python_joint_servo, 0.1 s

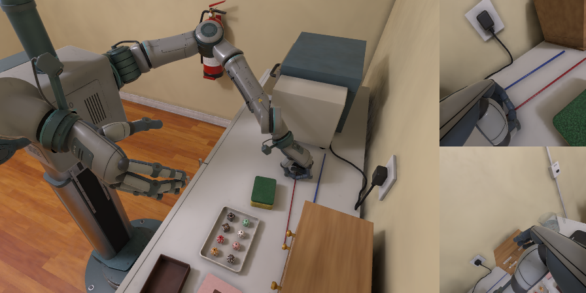R joints 160 68 51 131 -87 -55 153, 512 -102 370, 45 82 -37, 82 -54 -20, 93, tips 15 -10 122, 21 103 119, 4 105 123, -13 105 119, -28 102 98. L joints 110 50 47 87 -100 -40 76, 665 280 -6, 5 -9 -99, -98 -18 -3, 0, tips 18 -40 102, 20 -52 102, 6 -33 80, -8 -29 72, -17 -30 63. Torso joints 780. Camera 742 -321 662, -38 63 -68, 86 51 -1
right.servo_j([2.793, 1.191, 0.897, 2.284, -1.518, -0.952, 2.663])
right.gripper.move(0.093)
right.move_thumb(0.015, -0.010, 0.122)
right.move_index(0.021, 0.103, 0.119)
right.move_middle(0.004, 0.105, 0.123)
right.move_ring(-0.013, 0.105, 0.119)
right.move_little(-0.028, 0.102, 0.098)
left.servo_j([1.911, 0.869, 0.822, 1.514, -1.744, -0.702, 1.329])
left.gripper.move(0.000)
left.move_thumb(0.018, -0.040, 0.102)
left.move_index(0.020, -0.052, 0.102)
left.move_middle(0.006, -0.033, 0.080)
left.move_ring(-0.008, -0.029, 0.072)
left.move_little(-0.017, -0.030, 0.063)
torso.move(0.780)

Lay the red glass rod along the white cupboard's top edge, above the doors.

right.servo_j([2.791, 1.187, 0.897, 2.281, -1.519, -0.951, 2.665])
left.servo_j([1.942, 0.925, 0.792, 1.594, -1.826, -0.746, 1.459])
left.move_thumb(0.018, -0.045, 0.100)
left.move_index(0.021, -0.047, 0.099)
left.move_middle(0.006, -0.032, 0.076)
left.move_ring(-0.008, -0.028, 0.068)
left.move_little(-0.016, -0.030, 0.061)
